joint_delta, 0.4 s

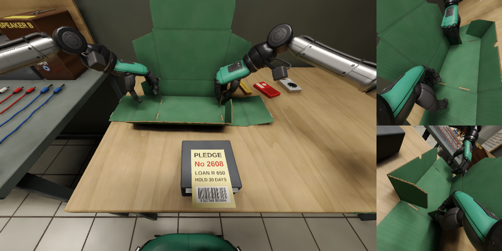R joints 103 46 -76 85 109 -68 -54, 619 -124 42, 14 1 -99, 6 100 2, 0, tips 14 43 122, 16 54 126, 7 46 60, -10 43 56, -22 42 51. L joints 111 57 -87 98 104 -53 -12, 607 148 63, 0 -13 -99, -64 76 -10, 50, tips 15 -15 124, 21 -79 125, 4 -81 125, -12 -81 122, -28 -83 109. Torso joints 96. Base. Head 0 30. Camera 232 1 334, 65 0 -76, 0 -100 0

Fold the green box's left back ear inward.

R491486495468510488488501t507538475i511455468m500499503r500500500l501500500 L537571463528448527664502t500502500i500498500m500501500r500500500l500500500 T497 B500500500
